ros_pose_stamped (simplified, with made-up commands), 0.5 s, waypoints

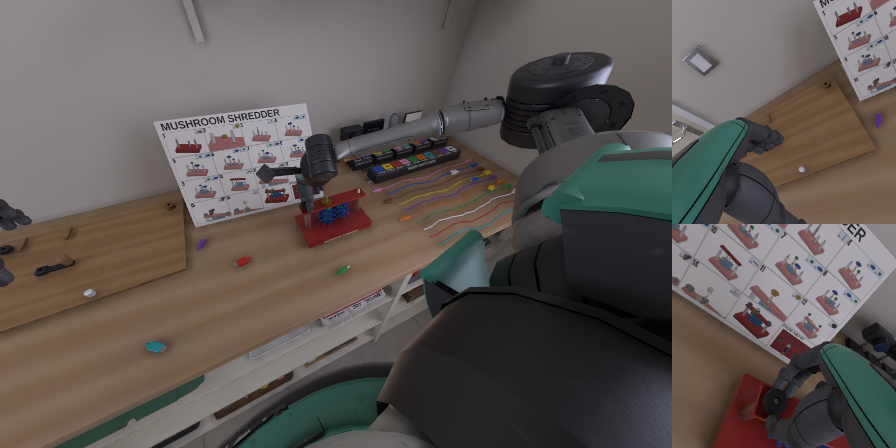R 478 -266 119, 0 0 -100, 95 -33 0, 26, tips 15 26 124, 23 68 125, 7 67 125, -10 40 65, -21 39 60. L 486 189 279, 0 0 -100, -100 0 0, 96, tips 15 12 123, 21 -106 124, 4 -106 125, -13 -107 122, -28 -104 102. Base. Head -37 46. Camera 78 -49 529, 53 -42 -74, -60 -80 2
right_pose: {position: {x: 0.4780, y: -0.2664, z: 0.1192}, orientation: {x: 0.814, y: 0.580, z: -0.001, w: 0.000}}
right_gripper: {position: 0.0261}
right_thumb: {thumb_x: 0.0147, thumb_y: 0.0264, thumb_z: 0.1245}
right_index: {index_x: 0.0234, index_y: 0.0677, index_z: 0.1254}
right_middle: {middle_x: 0.0067, middle_y: 0.0673, middle_z: 0.1252}
right_ring: {ring_x: -0.0100, ring_y: 0.0398, ring_z: 0.0654}
right_little: {little_x: -0.0212, little_y: 0.0389, little_z: 0.0595}
left_pose: {position: {x: 0.4857, y: 0.1886, z: 0.2794}, orientation: {x: -0.707, y: 0.707, z: 0.000, w: 0.000}}
left_gripper: {position: 0.0960}
left_thumb: {thumb_x: 0.0151, thumb_y: 0.0120, thumb_z: 0.1231}
left_index: {index_x: 0.0211, index_y: -0.1057, index_z: 0.1242}
left_middle: {middle_x: 0.0040, middle_y: -0.1062, middle_z: 0.1253}
left_ring: {ring_x: -0.0125, ring_y: -0.1069, ring_z: 0.1215}
left_little: {little_x: -0.0281, little_y: -0.1044, little_z: 0.1022}
base: {forward: 0.0000, left: 0.0000, turn_left: 0.000}
head: {pan: -0.647, tilt: 0.802}

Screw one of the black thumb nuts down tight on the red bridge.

right_pose: {position: {x: 0.4762, y: -0.2615, z: 0.1199}, orientation: {x: 0.994, y: 0.105, z: 0.001, w: -0.002}}
right_gripper: {position: 0.0048}
right_thumb: {thumb_x: 0.0165, thumb_y: 0.0384, thumb_z: 0.1217}
right_index: {index_x: 0.0232, index_y: 0.0612, index_z: 0.1236}
right_middle: {middle_x: 0.0056, middle_y: 0.0624, middle_z: 0.1233}
right_ring: {ring_x: -0.0099, ring_y: 0.0401, ring_z: 0.0606}
right_little: {little_x: -0.0202, little_y: 0.0399, little_z: 0.0541}
left_pose: {position: {x: 0.4863, y: 0.1890, z: 0.2790}, orientation: {x: -0.707, y: 0.707, z: 0.000, w: 0.000}}
head: {pan: -0.649, tilt: 0.800}
